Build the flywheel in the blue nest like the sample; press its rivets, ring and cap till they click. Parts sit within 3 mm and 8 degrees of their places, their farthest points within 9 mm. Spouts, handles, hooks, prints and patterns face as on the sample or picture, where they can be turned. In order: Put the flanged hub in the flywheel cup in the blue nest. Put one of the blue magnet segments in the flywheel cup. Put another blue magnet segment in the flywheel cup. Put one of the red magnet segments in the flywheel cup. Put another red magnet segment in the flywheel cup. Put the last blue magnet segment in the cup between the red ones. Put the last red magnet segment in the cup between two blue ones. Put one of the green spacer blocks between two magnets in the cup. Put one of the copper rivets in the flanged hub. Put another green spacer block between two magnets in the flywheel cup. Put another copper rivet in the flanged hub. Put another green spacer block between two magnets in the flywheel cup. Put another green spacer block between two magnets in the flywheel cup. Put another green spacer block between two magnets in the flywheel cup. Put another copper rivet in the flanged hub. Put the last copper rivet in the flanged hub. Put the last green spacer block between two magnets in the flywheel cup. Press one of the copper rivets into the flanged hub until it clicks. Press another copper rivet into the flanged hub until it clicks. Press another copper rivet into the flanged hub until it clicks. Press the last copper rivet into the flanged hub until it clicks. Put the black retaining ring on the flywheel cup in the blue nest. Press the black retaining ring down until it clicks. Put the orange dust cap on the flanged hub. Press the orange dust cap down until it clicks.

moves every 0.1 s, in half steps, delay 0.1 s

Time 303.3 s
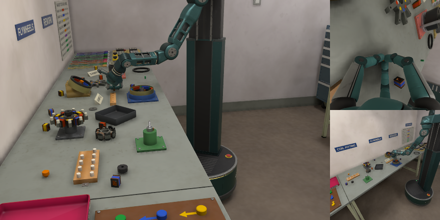C520 R420630708481568571575463555001t500490651i505503649m491505651e504578705

R500492504485500495500
R499490513475500493500m506496497
R498492520468500492500m506496497
R497494523463500490500
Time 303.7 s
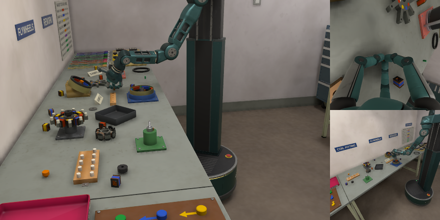C520 R420629709483575564574467559002t500490652i506503650m491505652e504579707

R496496521463500490500
R495496519466500491500
R498498520465500489500
R498500520463502490500
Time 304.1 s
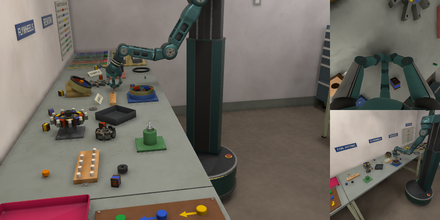C520 R420629713489590543572478566002t500490652i506503650m491505652e503579714

R498502520463502490500
R498504520464500491500
R496504521466500491500
R496506521465500489500
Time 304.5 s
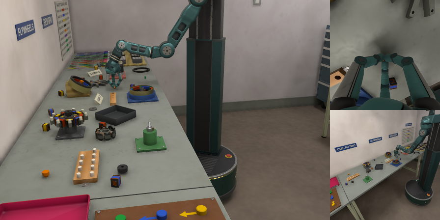C520 R419629717495598518571491570002t500490652i506503650m491505652e500578722

R497508519463500490500i498498498m505495497
R497510519464500491500m505495497
R499510518466500491500m505495497
R497508514471500493500m505495497
